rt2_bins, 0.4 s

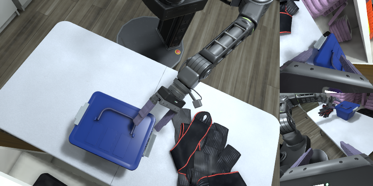R 395 29 317, -21 67 -71, 96 27 -2, 110. L 440 716 150, 76 35 -55, 65 -32 69, 110. Camera 579 798 797, -23 -29 -93, -92 39 10

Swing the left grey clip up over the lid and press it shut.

0 128 128 128 128 128 128 0 150 131 116 129 128 125 1
